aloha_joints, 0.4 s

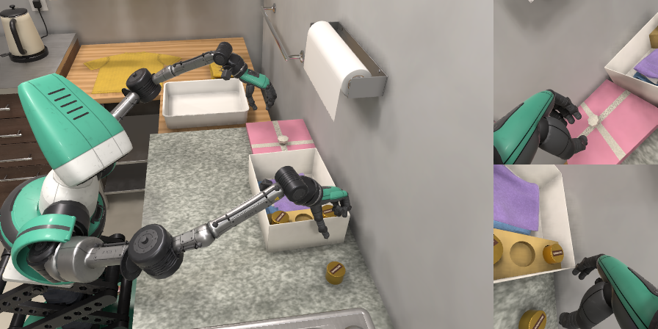R joints 132 24 -85 38 92 -65 -39, 812 -232 143, 35 -28 -90, 70 72 5, 68, tips 15 5 125, 24 89 126, 6 88 125, -10 40 66, -22 39 60. L joints 145 47 -95 69 95 -72 12, 707 279 186, 13 -3 -99, -97 20 -13, 29, tips 15 -25 124, 21 -68 126, 4 -69 126, -13 -69 121, -28 -71 109. Torso joints 75. Base. Camera 504 -867 890, 10 76 -64, 99 -13 0
[2.525, 0.825, -1.655, 1.211, 1.664, -1.250, 0.209, 0.30, 0.015, -0.025, 0.124, 0.021, -0.068, 0.126, 0.004, -0.069, 0.126, -0.013, -0.069, 0.121, -0.028, -0.071, 0.109, 2.299, 0.414, -1.484, 0.656, 1.614, -1.139, -0.686, 0.71, 0.015, 0.005, 0.125, 0.024, 0.089, 0.126, 0.006, 0.088, 0.125, -0.010, 0.040, 0.066, -0.022, 0.039, 0.060, 0.075, 0.000, 0.000, 0.000]

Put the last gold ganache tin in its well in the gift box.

[2.525, 0.824, -1.655, 1.210, 1.664, -1.250, 0.208, 0.29, 0.015, -0.025, 0.124, 0.021, -0.068, 0.126, 0.004, -0.069, 0.125, -0.013, -0.069, 0.121, -0.028, -0.071, 0.109, 2.247, 0.409, -1.447, 0.488, 1.623, -1.166, -0.717, 0.71, 0.015, 0.005, 0.125, 0.024, 0.089, 0.126, 0.006, 0.088, 0.126, -0.010, 0.040, 0.066, -0.022, 0.039, 0.060, 0.075, 0.000, 0.000, 0.000]
